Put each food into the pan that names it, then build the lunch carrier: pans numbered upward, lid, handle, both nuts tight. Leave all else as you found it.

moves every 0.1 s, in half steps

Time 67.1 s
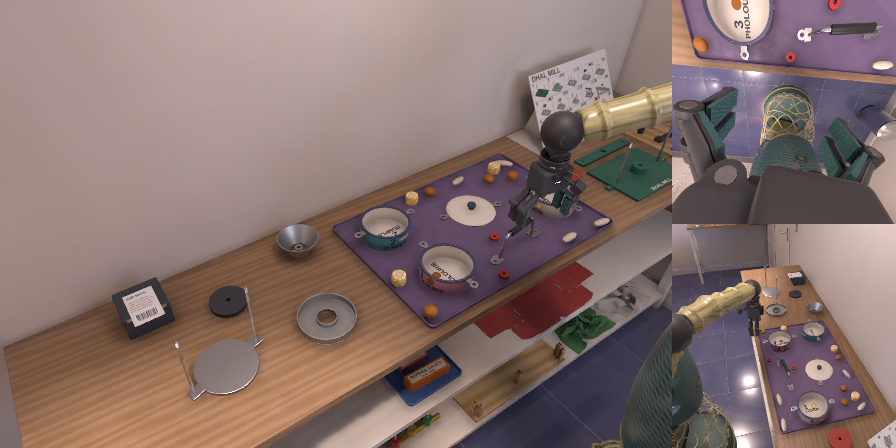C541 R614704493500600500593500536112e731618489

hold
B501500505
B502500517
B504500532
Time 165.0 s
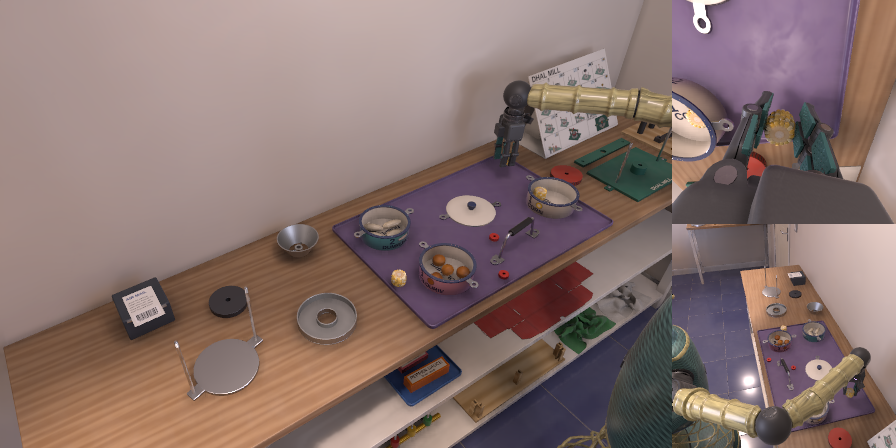C541 R637748625500600501484499599039e743684568

R577480419498506499500e605506480
R578486417498506499500e605518478
R580486418498506499500e600524476
R579486415498508499500e596530475
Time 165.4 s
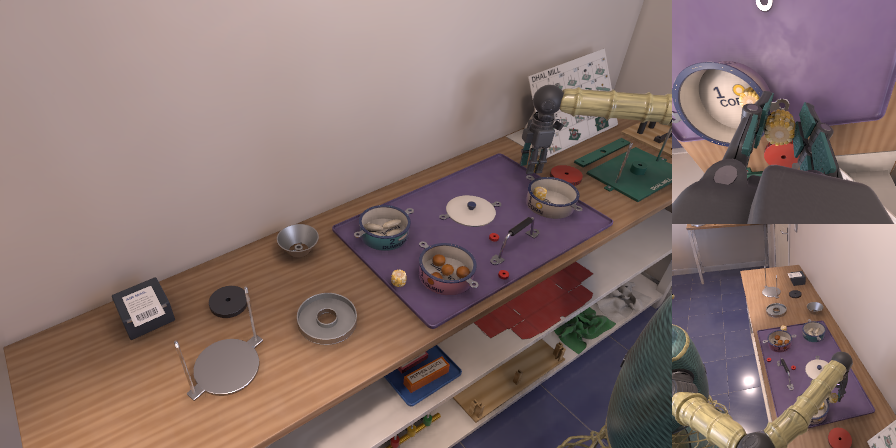C541 R654745607499600501488499599039e766688563

R578488417499508497500e592538473
R571496425499506497500
R558506438
R538514458496502499500
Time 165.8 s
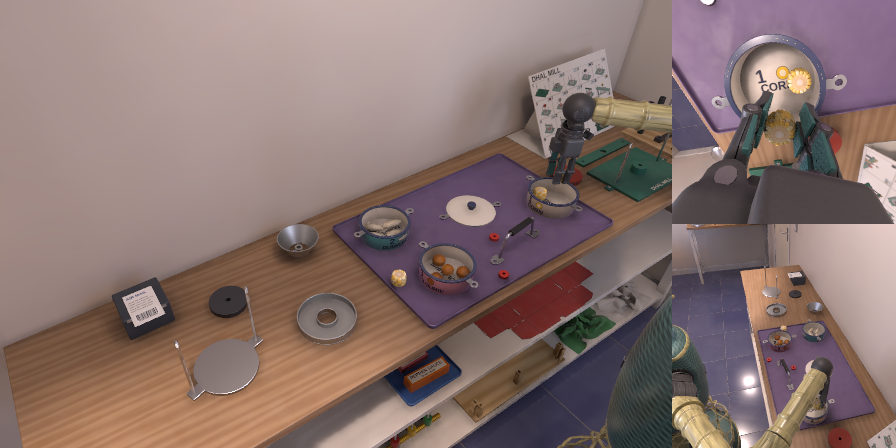C541 R669744591499600501492499600039e784696557

R521520478
R507516492499502497500
hold
hold
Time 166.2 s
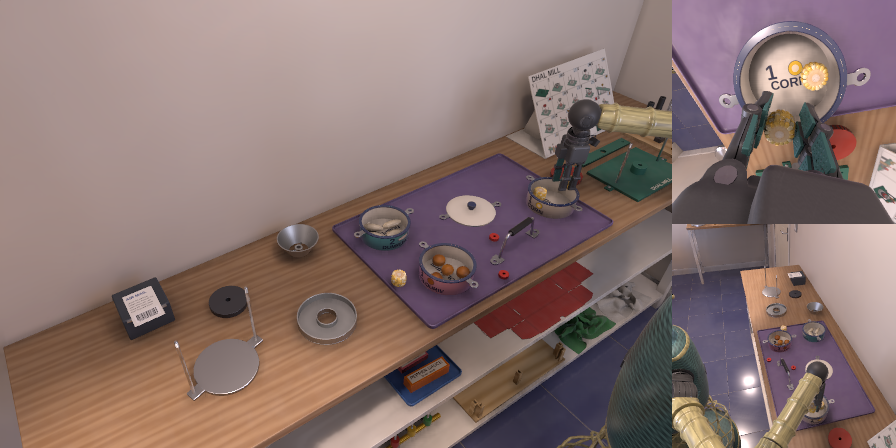C541 R672747588500600500494500600039e787699556

hold
hold
R499514497
R499534497
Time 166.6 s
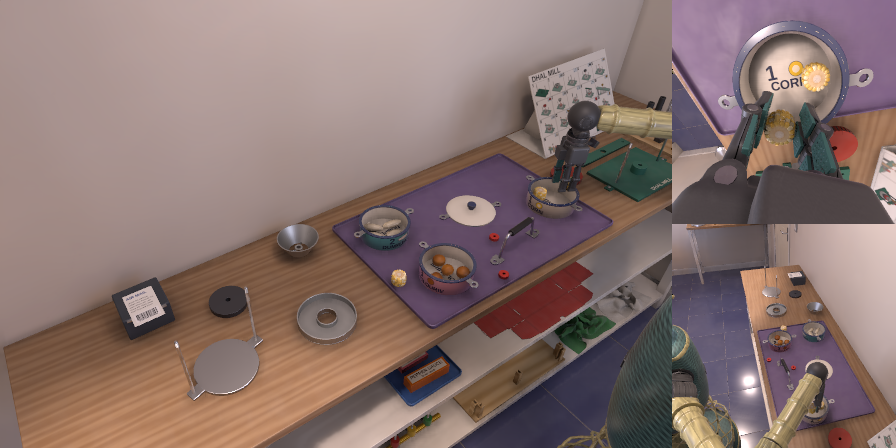C541 R672749588500600500494500600039e787699556

R500554500
R501564503
R500554500
R499536497500500500506
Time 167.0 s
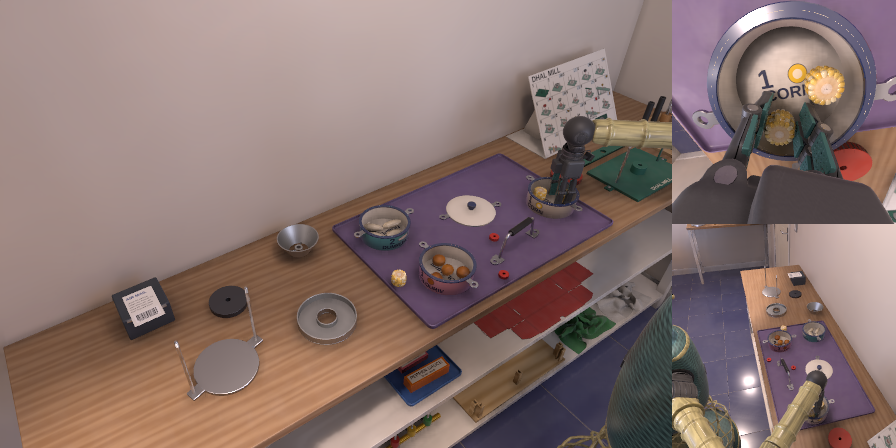C541 R672762589500600500494500600040e787703557

R499518497
hold
hold
hold
hold
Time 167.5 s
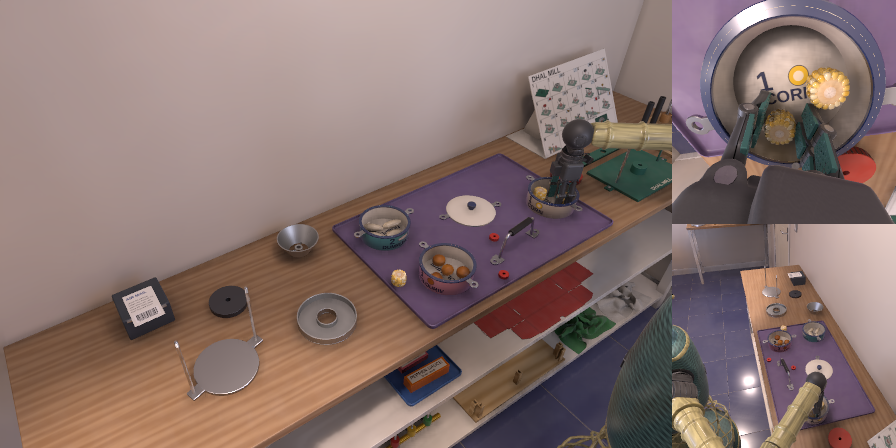C541 R672763589500600500494500600045e787703557

R501480498e504506499
R499458497
R497432497
R491412495500498500500
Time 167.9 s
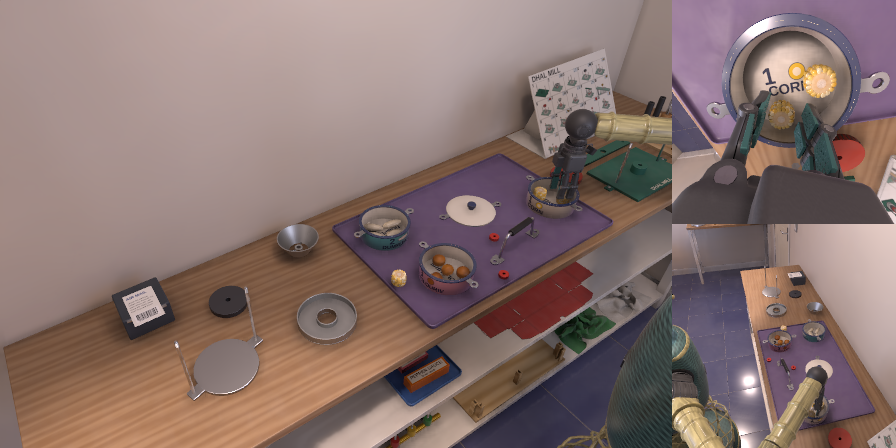C541 R672752588500600500494500600045e787702557

R469404480500496500500
R442412465500494500500
R418448450500492500500e434434513
R403480438500490500510e420440516
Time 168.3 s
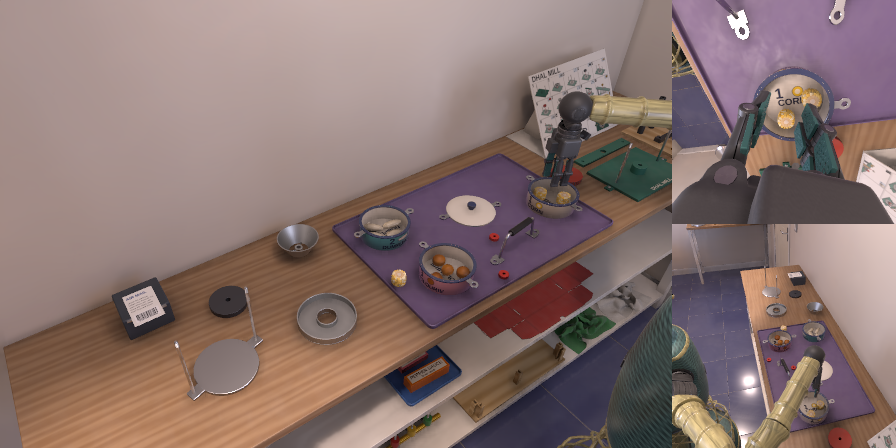C541 R658737580500600500489500599045e778689558

R397502436500490500500e412444516
R396510436500490500500e408448514
R394512433500490500500e402452512
R394510433499488502500e399456509
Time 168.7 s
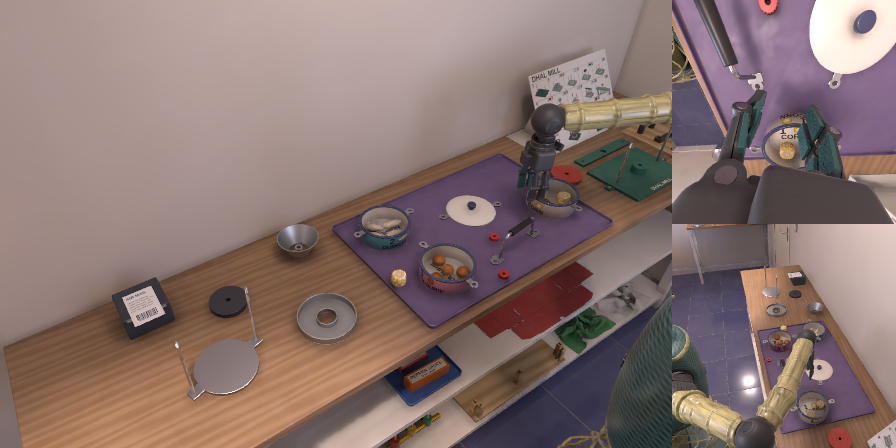C541 R635739566501600501481500598055e757677561

R396512436499488502500e398460506
R396512436499490502500e395466503
R396512436499490502500e392470500
R396510436499490502500e391474496
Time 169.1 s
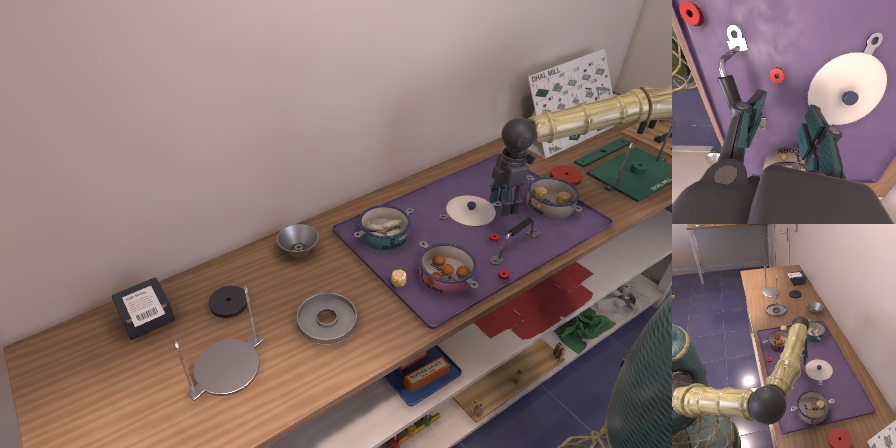C541 R612741552501600500473500596055e733668562

R396510436499490502500e390480493
R396512434499488502500e390484489
R396512436499488502500e389488484
R396512436499490502500e388492480
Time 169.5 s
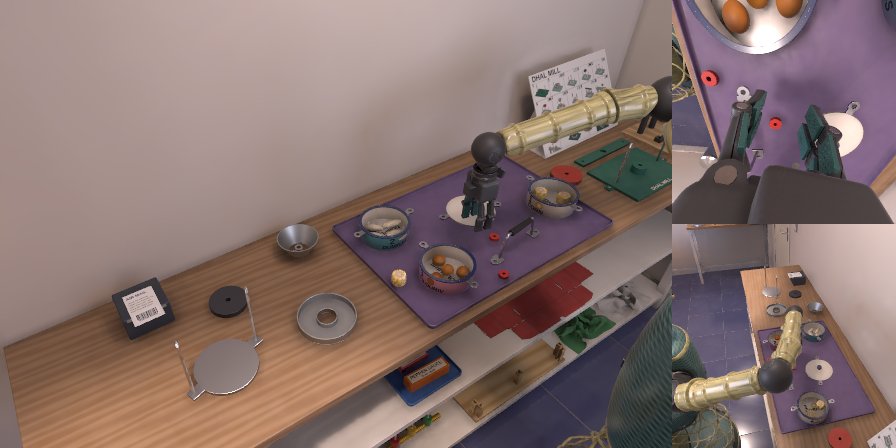C541 R590743538501600500465500594055e708664559

R396512436499490502500e390496476
R396510436499490502500e391500472
R396510436499490502500e392504470
R396512436501488503500e393508466
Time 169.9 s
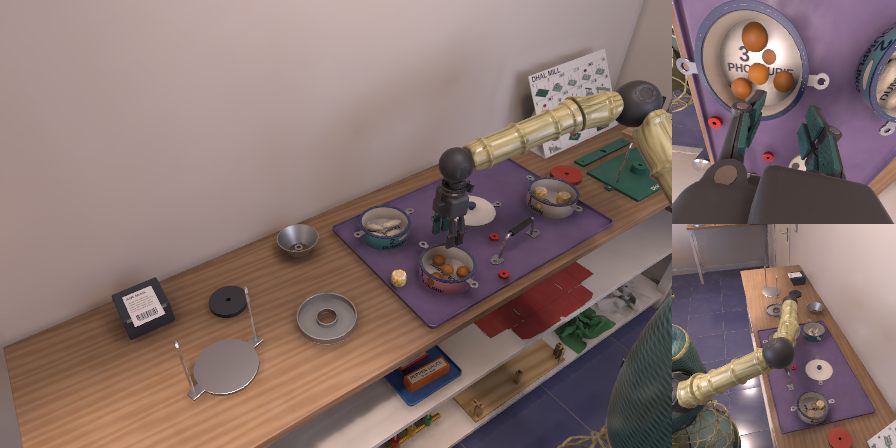C541 R567745524501600500458500591055e684663553

R396512436501488503500e393512460
R397512438499490502500e396516457
R405510443499490502500e407518457
R418508450499492502500e421518459
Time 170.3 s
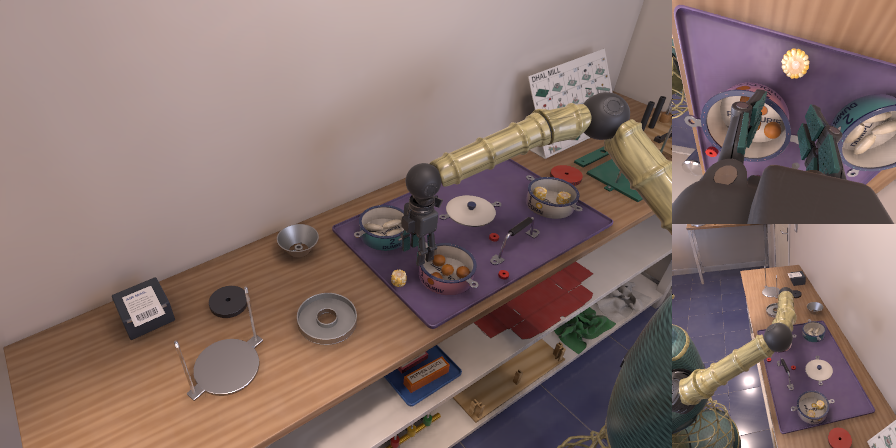C541 R546747511501600500451501587055e661666543

R439508463501494503500e441516469
R459504477501496503500
R482502490
R496500499
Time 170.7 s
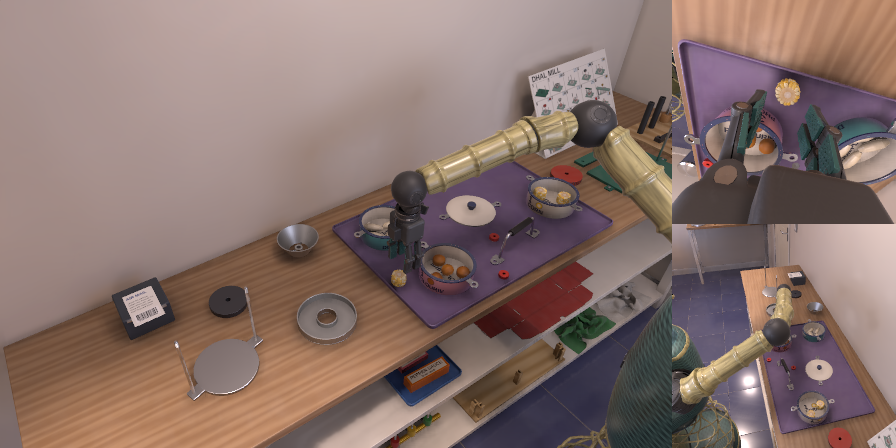C541 R538748506500600500448500586055e651669538

hold
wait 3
R500500500
R499500502
hold
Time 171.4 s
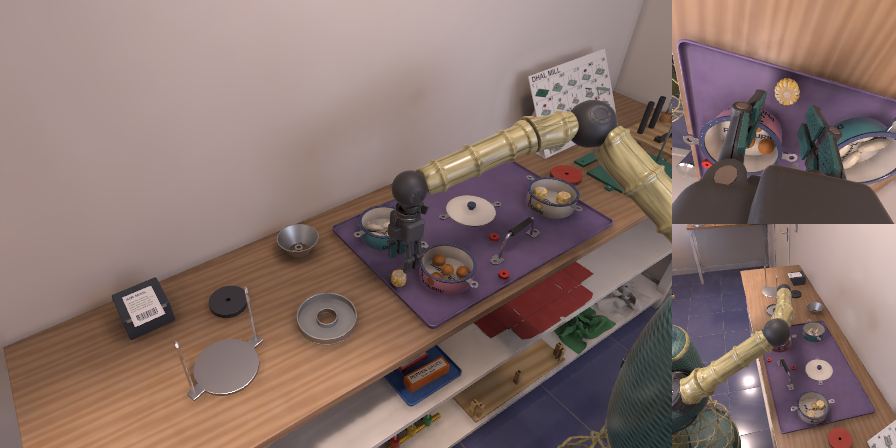C541 R538748506500600500448500586055e652669538

R502500501
hold
hold
R500516500
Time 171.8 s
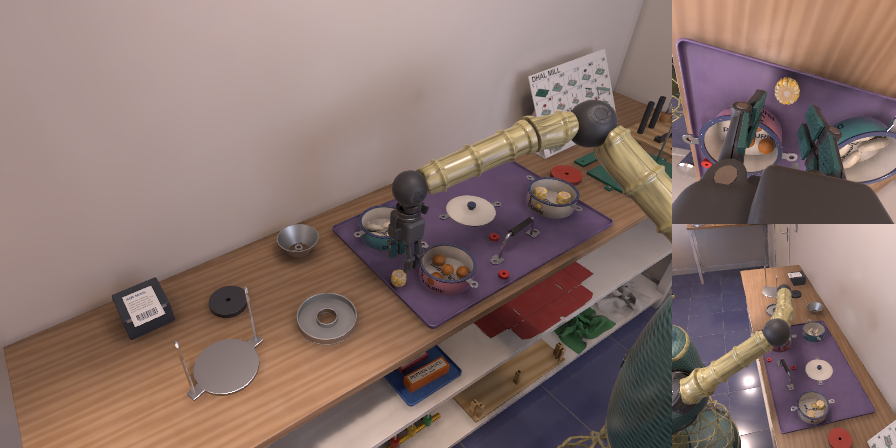C541 R538748507500600500449500586055e652669538

R500536500
R500556500e490524509
R500564500e490528511
R500556500e490524509
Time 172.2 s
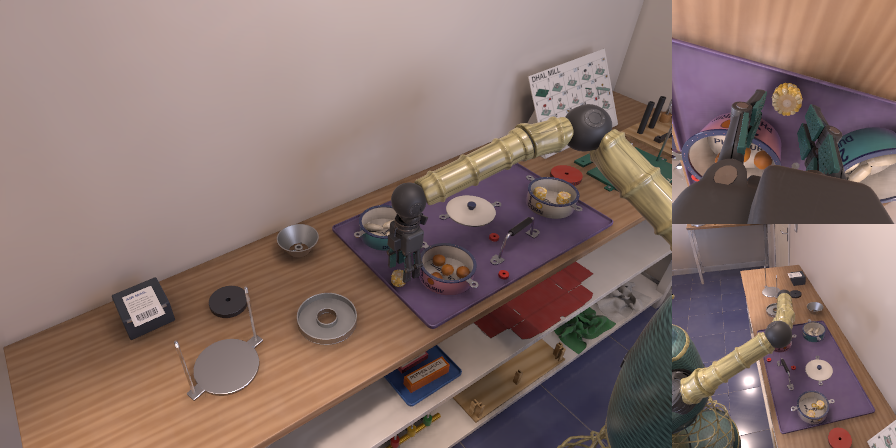C541 R538759507500600500449500586055e650673540

R501538498e494518506
R501518498e497510503
Re500502500
hold
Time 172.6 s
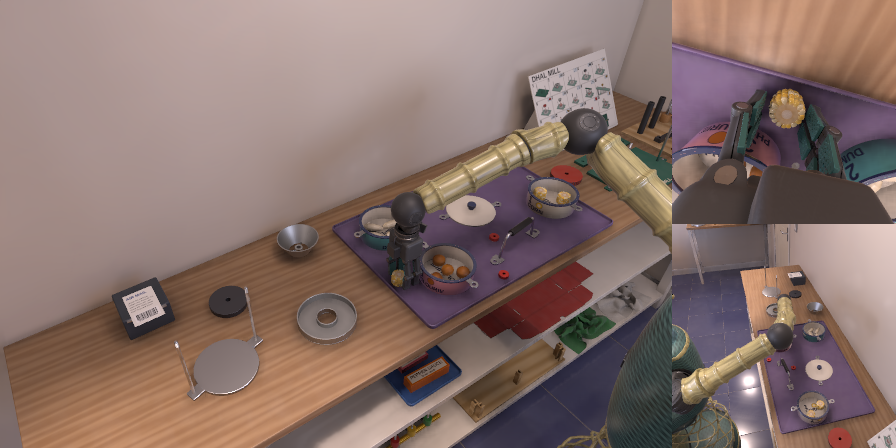C541 R538764507500600500449500586055e649675541

R501500498500500500483
hold
R500500500
hold
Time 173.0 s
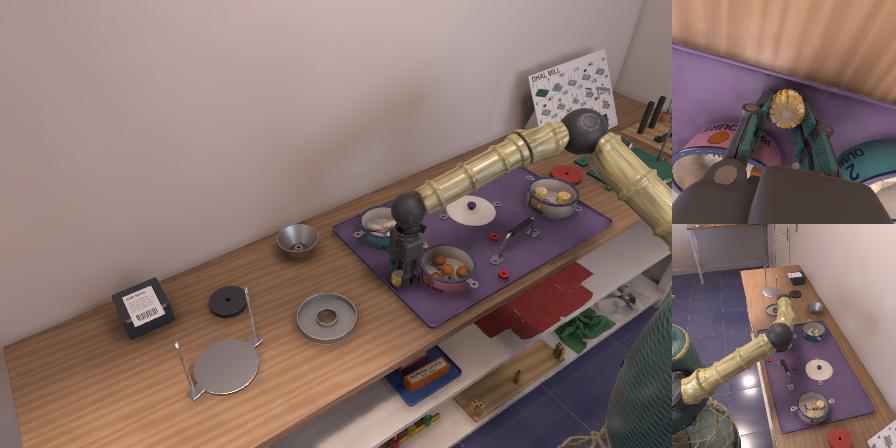C541 R538764507500600500449500586040e649675540

hold
hold
R500480500
R500456500
